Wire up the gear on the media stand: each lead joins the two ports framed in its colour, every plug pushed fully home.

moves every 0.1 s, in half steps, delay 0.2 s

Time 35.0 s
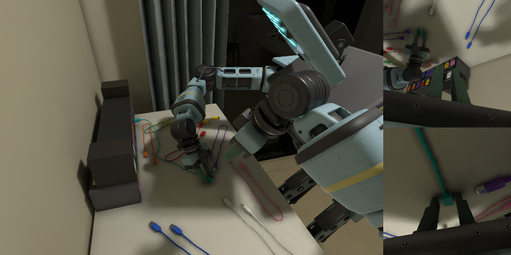C534 R513663396541587471557500582027e513597482 L520590344461587532437500422015e582582276

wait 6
R499490502
R497472507502504501500
R482448527500516500500
R466438553500526500500e517462566
R453452573500534500500e524468580
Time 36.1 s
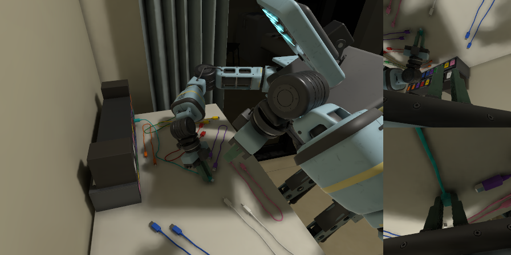C534 R512661396540587471558500581016e514596483 L520590344461587532437500422015e582582276

R447474584500540500500e532484588
R443490587501544498500e535498585
R444494585500546500500e539494578
R447500582500548500500e538496569
R446500579500548500500e541496566
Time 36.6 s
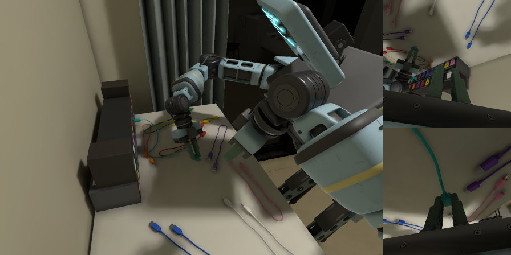C534 R500650415529587459581500558016e520590504 L520590344461587532437500422015e582582276

R448502580500548500500
R446496579502550501500
R449500578502552501500
R450500576500552500500
R450500576499552502500e534498537
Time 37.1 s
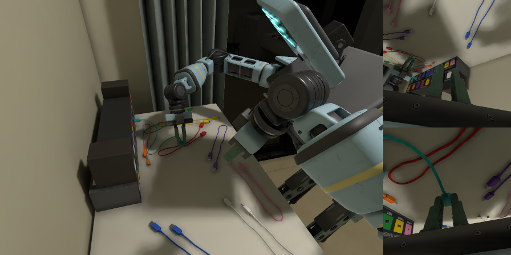C534 R486650437508587451599500516016e531590521 L520590344461587532437500422015e582582276

R449498578500552500500e531494533
R448498580500550500500e529496528
R448500580502550501500
R448498580502552501500
R449500583500552500500
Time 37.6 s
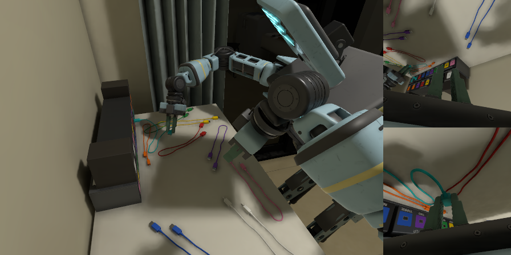C534 R470650460482587453593500464016e542590532 L520590344461587532437500422015e582582276

R448498585500550500500
R448500586502550501500
R447500588501548503500e505494504 Le500502500
R448500591501548503500
R447498593500546500500
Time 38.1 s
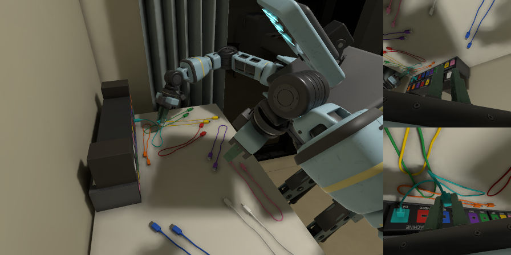C534 R458650480465587465570500429016e545591534 L520590344461587532437500422015e582582276

R445502594500542500500
R439512591502538501500
R439522581502534501500e464502472
R451526553502524501500
R467524525502512501500
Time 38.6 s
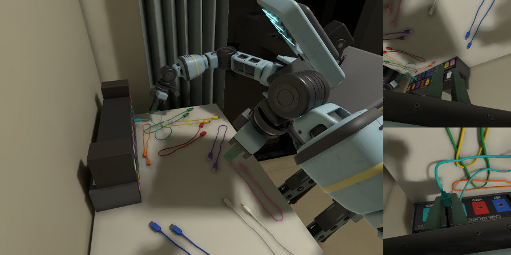C534 R441651507453587484533500406016e540591530 L520590344461587531437500422015e582582276

R484516506500504500500
R496506500
R500500500
hold
hold
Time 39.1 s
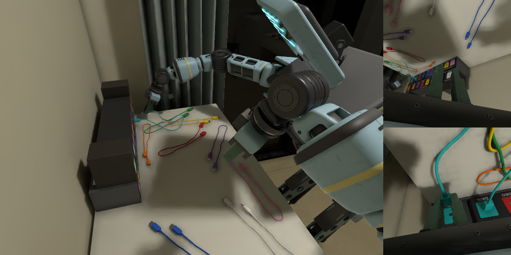C534 R435655512452587488525500403016e537592527 L520590344461587532437500422015e582582276

R486500496
R475498493
R465496491
R464496493499502502500
R468498493
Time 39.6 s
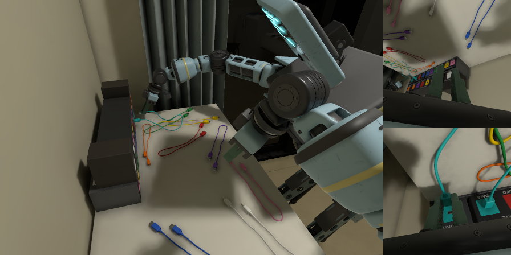C534 R432655512452587488525500403016e534593525 L520590344461587532437500422015e582582276

R475498493
R480500496
R486500496
hold
hold
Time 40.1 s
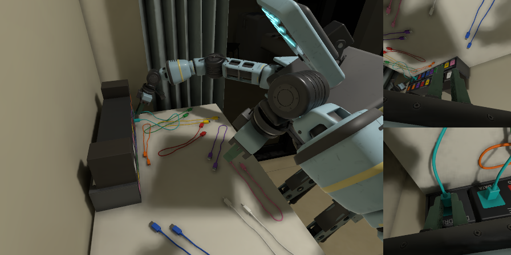C534 R425655510452587488524500403016e528595517 L520590344461587532437500422015e582582276

R494500498
hold
R493500497
R489500495
R483500493
R479500493
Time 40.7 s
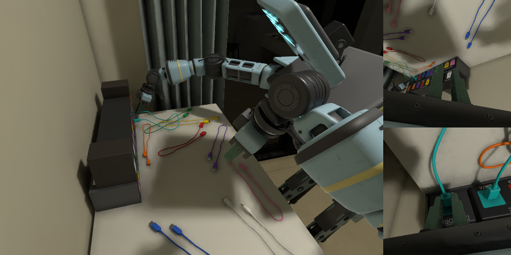C534 R424655510452587488524500403016e527595516 L520590344461587532437500422015e582582276

R477500492
R479500493
R475500492
hold
hold
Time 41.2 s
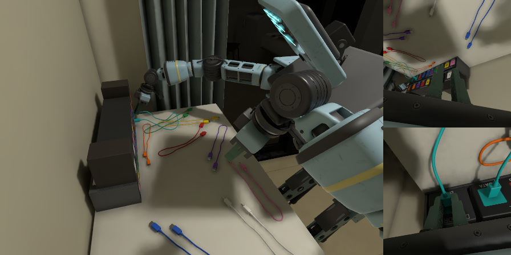C534 R423655510453588488524499403016e524596512 L521589344461586532437500422015e582582276

hold
R486500496
R496500498499498506513
R499500497
hold
hold
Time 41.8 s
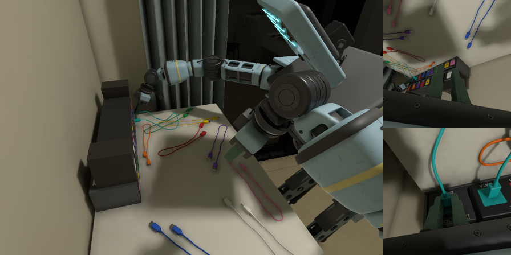C534 R423655510453587488524500403017e525596513 L520590344461587532437500422015e582582276

R501500503
hold
hold
hold
R518480499500500500503e518476525
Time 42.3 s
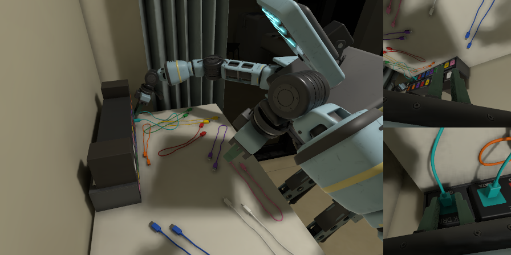C534 R423655510452587487525500403029e526596514 L520590344461587532437500422015e582582276

R536460492
R549450458
R551456417500500500500
R541470389e515464511
R529486377
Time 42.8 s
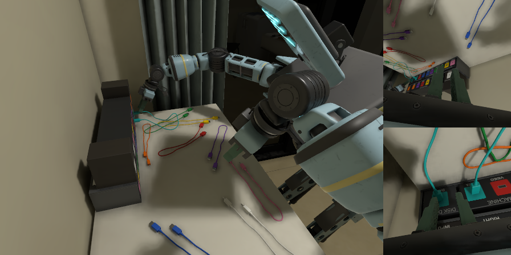C534 R431647504451586487525500403032e532589522 L520590344461587532437500422015e582582276

R523494371500500500500
R523498371e475478463
R522496372e470478454
R522496372e466480446
R522496372e465482439
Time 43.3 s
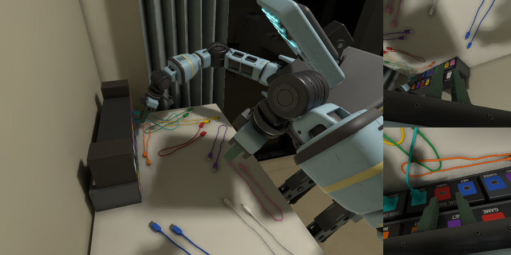C534 R439644471451586488524500403032e530582519 L520590344461587532437500422015e582582276

R522498372e467480434
R521502374
R521508381
R516518411
R510522447
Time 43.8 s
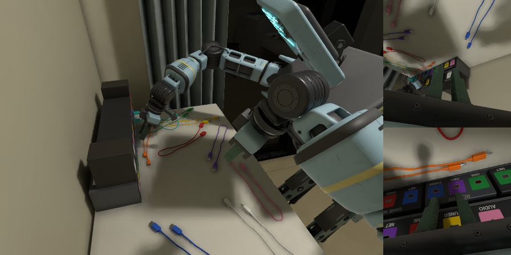C534 R445643437451587488524500403032e521577502 L520590344461587531437500422015e582582276

R503516477e493500480
hold
L500500500
hold
hold
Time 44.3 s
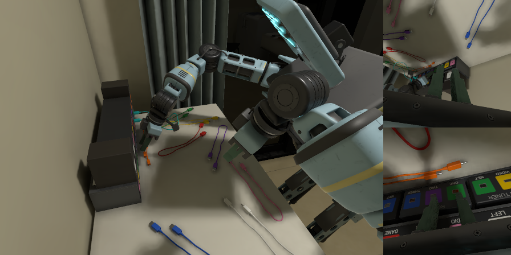C534 R447647426452587488524500403032e518578492 L520590344461587532437500422015e582582276

R500500500
R499508502500500500533
R497520507
R495532511
R496540514
R494544513
R492544509
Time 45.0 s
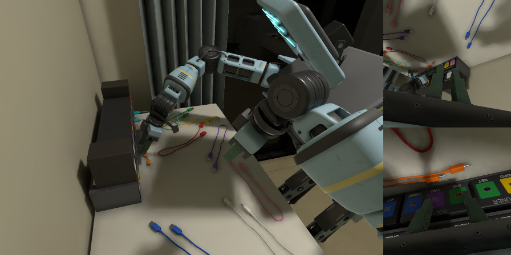C534 R446651428452587488524500403062e517580493 L520590344461587532437500422015e582582276

R490540502
R487532499
R490520498
R494514499e496504489
R496506498
